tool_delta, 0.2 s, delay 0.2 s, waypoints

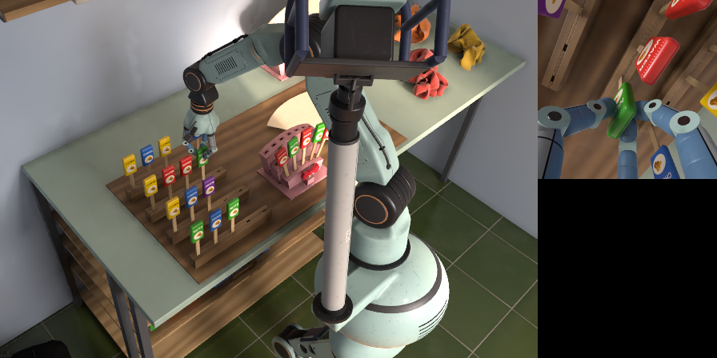R -124 1086 1125, -4 100 -3, -68 -1 73, 12, tips 0 -21 146, 10 6 147, -8 5 147. Base. Camera 1242, 4 73 69, 100 -6 0

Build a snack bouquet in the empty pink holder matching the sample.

R502500460500499500488t500504499i493496497m506496498 B499500500
